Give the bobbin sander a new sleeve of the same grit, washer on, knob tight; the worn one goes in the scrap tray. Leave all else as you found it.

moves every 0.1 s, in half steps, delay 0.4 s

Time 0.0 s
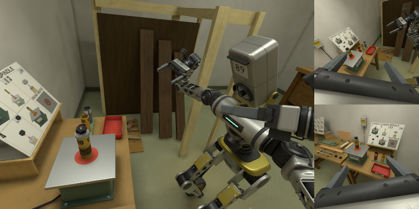C532 R522574443422534447438477575110e564615512 L558550333432533565572542555110e617596271

hold
R500496500 L500496500
R500486500e500486500 L500486500e500486500
R500472500e500474500 L500472500e500472500
R500460500e500462500 L500460500e500460500
R500452500e499452502 L500452500e497454501
R500448500e499446502 L500450500e495452503
R500452500e499450502 L500452500e497452501
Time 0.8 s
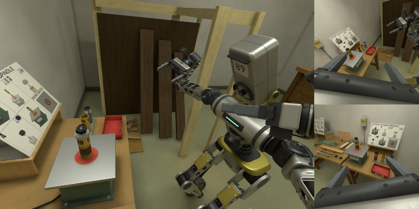C532 R522571443422534447438477575110e564613512 L557548333432533565572541555110e617595271

R500460500e500460500 L500458500e500458500
R500462500e500462500 L500462500e500462500
R500464500e500464500 L500464500e500464500
R500466500e500466500 L500466500e500466500
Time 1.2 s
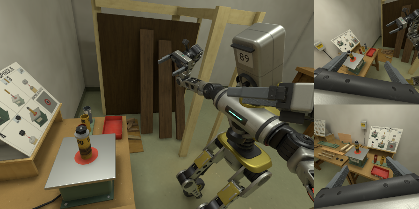C532 R522561443422534447439477576110e564603512 L558538333432533565572542555110e616585271

R500466500e500468500 L500466500e500466500
R500466500e500466500 L500466500e503464499
R500468500e500468500 L500468500e503466499
R500466500e500466500 L500466500e500466500
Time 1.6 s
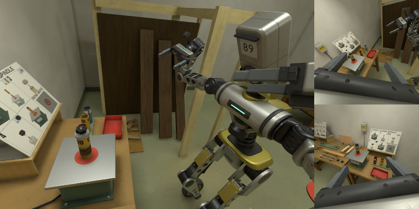C532 R522553443422535447438477575110e564594513 L558529333432533565572542555110e616576271

R500466500e500466500 L500466500e500466500
R500468500e500468500 L500468500e500468500
R500470500e501472498 L500470500e500470500
R500478500e501482496 L500478500e505476497
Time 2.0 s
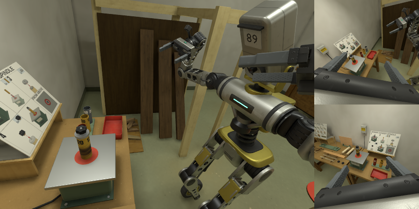C532 R522545443422535447438477575110e564587513 L558522333432533565572542555110e616569271

Le507486498
hold
hold
hold
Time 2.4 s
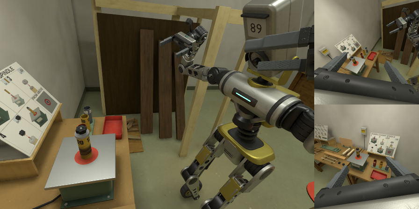C532 R522538443422534447438477575110e564580512 L558515333432533565572542555110e616562271

hold
B501500500
B508500497
B520500491
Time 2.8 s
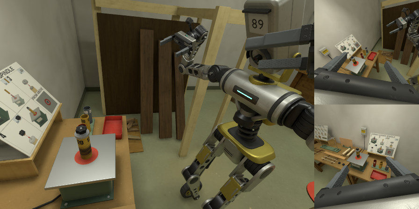C532 R522538443422535447438477575110e564579512 L558515333432533565572542555110e617560271

B534500485
B546499480
B555499477
B560498475
B562498473
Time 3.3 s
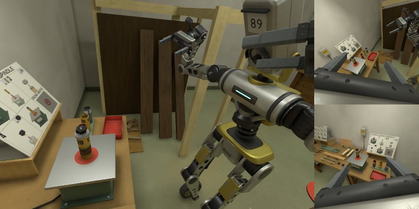C532 R520538443422534448439477576110e562579511 L554514332432533566573542554110e612560270

B560498474
B556499476
B548499479
B538500483
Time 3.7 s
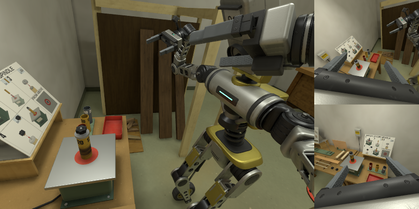C532 R501538442419534453445477580110e548579508 L528515329437533570576542549110e582560263

B526500488
B513500494
hold
hold
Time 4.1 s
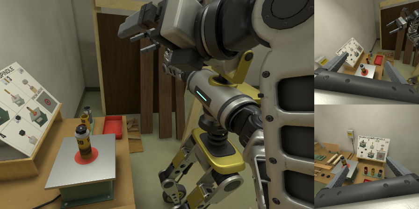C532 R481538443415535459451477584110e533579505 L499515328442533575580541543110e549560259

hold
hold
hold
hold
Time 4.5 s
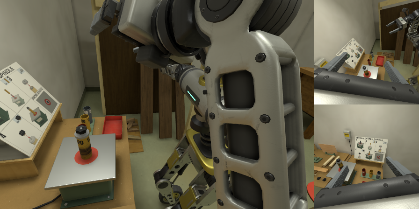C532 R476538444414535461452477585110e529579504 L491515329444533576581541542110e539560258

hold
E488507
E466521
E443535
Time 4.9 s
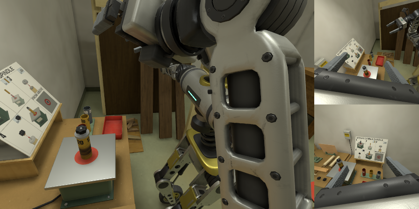C532 R476538444414535461452477585110e529579504 L492515329444533576581542542110e540560258

E435540
E450531
hold
hold
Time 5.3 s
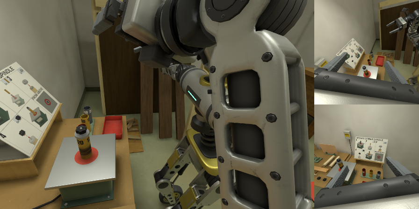C532 R476538444414534461452477585110e529579504 L492515329444533576581542542110e540560258

hold
hold
hold
hold
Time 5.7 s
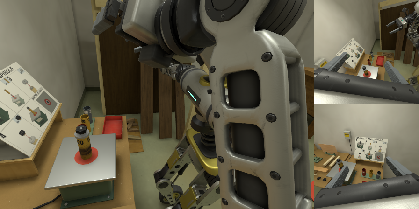C532 R476538444414534461452477585110e529579504 L492515329444533576581542542110e540560258

L489510508494504499460
L478520517488508498460
L462534530481512495472
L451546536475516494500
L444554541471518494500
L444556541469518495500
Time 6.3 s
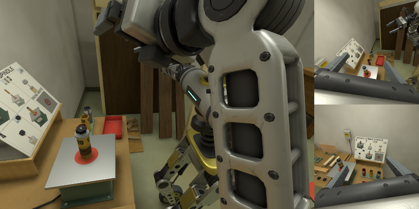C532 R476538443414534461452477585110e529579504 L491515329445535576581542540090e539560258

L447560540469518495500
L449562540469518495500
L451566540469518495500
L453566537469518495500
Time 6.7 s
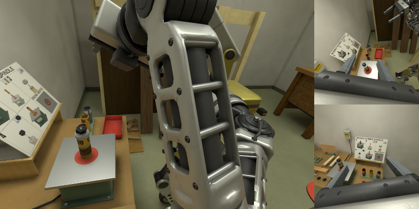C532 R476538444414535461453477585110e529579504 L481525337455550574587544523062e528558264

L458566533469518495500
L462566528469518495500
L463568526471518494500
L463568526471516492500
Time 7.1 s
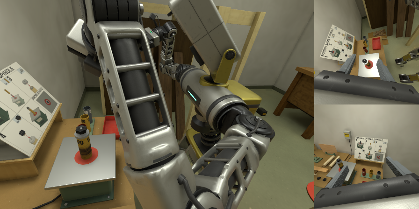C532 R476538444414535461453477585110e529579504 L470538346468568566590543500062e518556274

L467564521469516493500
L472556516469518495500
L474556514471518494500e484480541
L471558510471518494500e483476545
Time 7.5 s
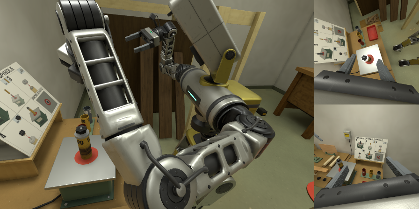C532 R476538444414535461453477585110e529579504 L462551351478582554590538480062e510555284

L473552506471518494500e485476547
L476546504471518494500e487476548
L480542501469518497500e487480550
L482540499471518496500e489484550
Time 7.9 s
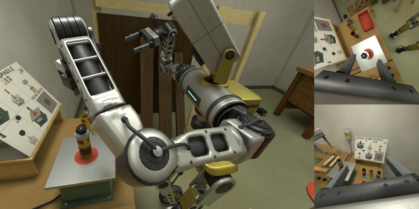C532 R476538444414535461453477585110e529579504 L455566356490594533588524458062e504552295

L486546498477514495500e494492537
L488550498486508498500e493506521
L492546499494504499500
L496538501498508500500
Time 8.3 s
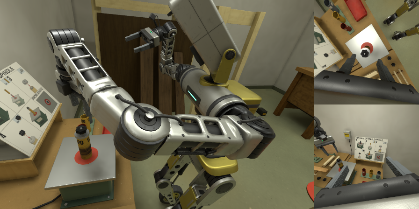C532 R476538444414535461453477585110e529579504 L449577357497599512581509443062e501547305

L500522500500538500500
L500508500500574500500
L500500500500592500500
L500500502500588500500
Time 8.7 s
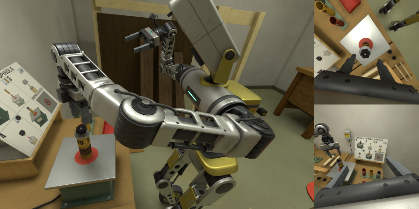C532 R476538444414535461452477585110e529579504 L447587357500600500577500436062e500548311

L500500500500554500500
L500500500500520500500
hold
hold
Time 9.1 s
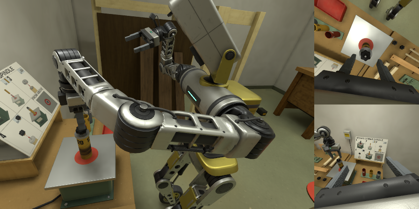C532 R476538444414534461452477585110e529579504 L447590357500600500540500409062e500550310

hold
hold
hold
L498508500500512500500
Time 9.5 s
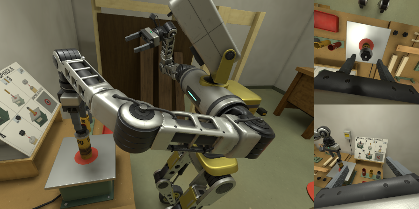C532 R476538444414534461452477585110e529579504 L447590357500600500517500401062e500550310

L498518500500524500500
L498526500500530500500
L498526500500532500500
L498526500500534500500
L496526501500532500500
L496526501500530500500
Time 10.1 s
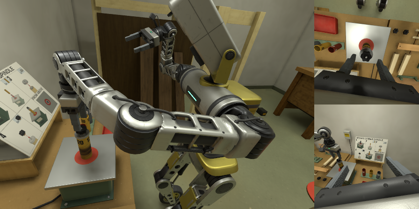C532 R476538444414534461452477585110e529579504 L446592357500600500508500400062e499551310

L498522500500528500500
L498512500500516500500
hold
L500500500
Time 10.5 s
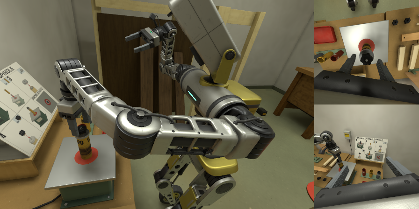C532 R476538444414534461452477585110e529579504 L446597357500600500484500401062e499554310

hold
L500500500500500500463
hold
hold
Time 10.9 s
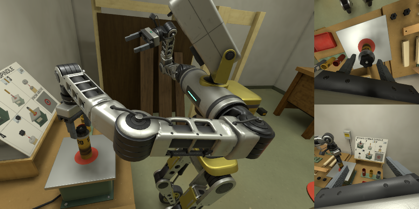C532 R476538444414534461452477585110e529579504 L445600357500600500471500404062e499556310

hold
hold
hold
L500500500500454500500
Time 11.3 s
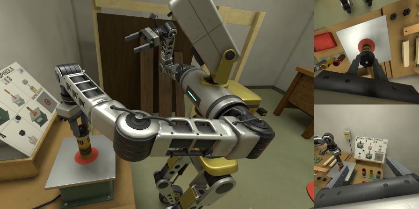C532 R476538444414534461452477585110e529579504 L445600357500600500471500404036e499556310

L500500500500408500500
L500500500500390502500
L500500500500390502500
L500500500500390500500
L500500500500388500500
L500500502500388500500
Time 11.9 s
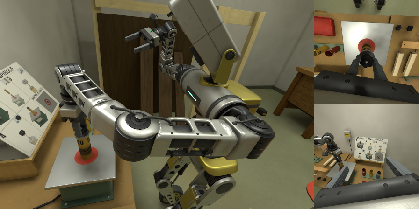C532 R476538443414535461452477585110e529579504 L445600357500600500504500400036e499555310

L500500502500390500500
L500500502500390500500
L500500502500388500500
L500500502500388500500
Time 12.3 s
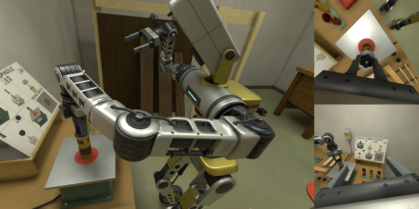C532 R476538443414534461452477585110e529579504 L445600357500600500583500444036e499555310

L500500502500388500500
L498500502500390500500
L498500502500390500500
L498500500500388500500
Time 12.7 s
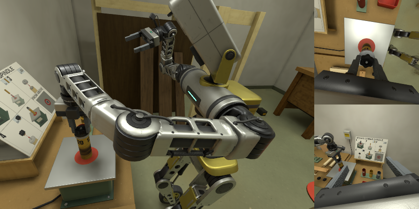C532 R476538443414534461452477585110e529579504 L445600357500600500597500523036e499555310

L498500500500388500500
L498500500500388500500
L498500500500390500500
L498500500500390500500
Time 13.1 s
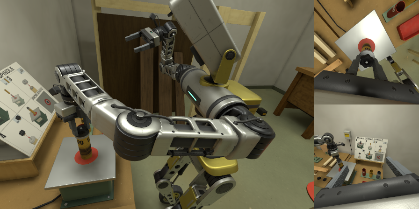C532 R476538443414534461452477585110e529579504 L446600357500600500549500587036e499554310

L498500500500388500500
L498500500500388500500
L498500500500388500500
L498500500500388500500
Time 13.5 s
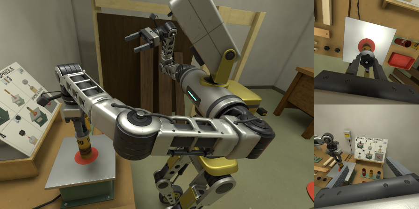C532 R476538444414534461453477585110e529579504 L446600357500600500479500598036e499554309

L498500500500388500500
L500500500500390500500
L500500500500398500500
L500500500500434500500
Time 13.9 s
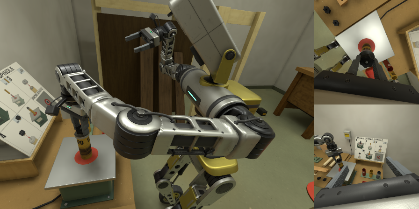C532 R476538444414534461452477585110e529579504 L445600357500600500409500540036e499553309

hold
hold
L500500500500500500500
L500500500500500500510
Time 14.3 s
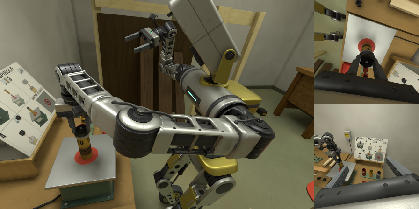C532 R476538444414534461452477585110e529579504 L445600357500600500406500466036e499552310

hold
hold
hold
L500500500500508500500
L500500500500544500500
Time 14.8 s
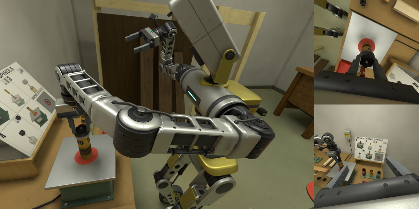C532 R476538444414534461452477585110e529579504 L445600357500600500408500462037e499552310

L500500500500584500500
L500500498500604500500
L500500498500608500500
L500500500500608500500
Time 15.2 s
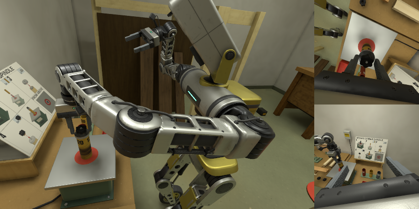C532 R476538444414534461452477585110e529579504 L445600357500600500407500464046e499552310

L500500500500608500500
L500502500500608500500
L500502500500606500500
L500500502500606500500
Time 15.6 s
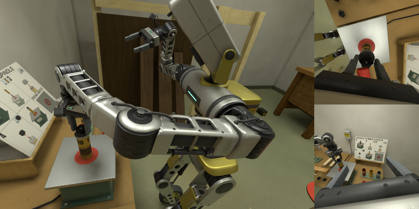C532 R476538444414534461452477585110e529579504 L445600357500600500406500533046e499553309

L500500502500608500500
L500500500500608502500
L500500498500608502500
L500500498500608500500
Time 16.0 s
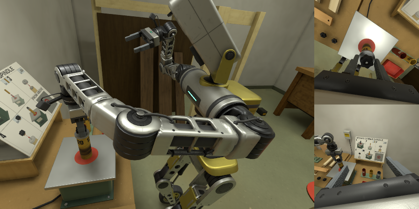C532 R476538444414534461452477585110e529579504 L445600357500600500458500591046e499554310

L500500500500608500500
L500500502500608500500
L500500500500606500500
L500500500500606500500
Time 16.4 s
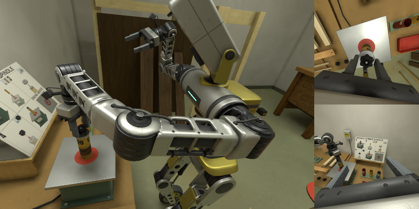C532 R476538444414534461452477585110e529579504 L445600357500600500537500593046e499554309

L500500500500608500500
L500500500500608500500
L500500500500608500500
L500500500500608500500
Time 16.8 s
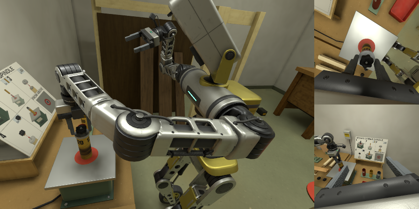C532 R476538444414534461452477585110e529579504 L445600357500600500592500538046e499555309

L500500500500608500500
L500500500500608500500
L500500500500606500500
L500500500500606500500
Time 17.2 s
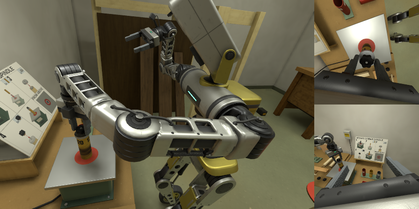C532 R476538444414534461452477585110e529579504 L445600357500600500592500460046e499555310

L500500500500600500500
L500500500500564500500
hold
hold
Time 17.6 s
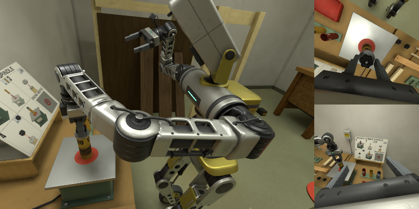C532 R476538444414534461452477585110e529579504 L445600357500600500535500406046e499555310

L500500500500500500479
hold
hold
hold
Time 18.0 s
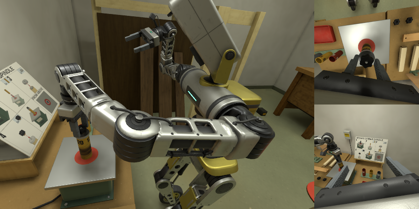C532 R476538444414534461452477585110e529579504 L445600357500600500487500401046e499556310

L500500500500492500500
L500500500500456500500
L500500500500416500500
L500500500500396500500
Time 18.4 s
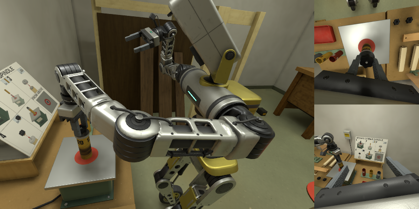C532 R476538444414534461452477585110e529579504 L445600357500600500487500401036e499556310

L500500500500392500500
L500500500500392500500
L500500500500392500500
L500500500500392500500
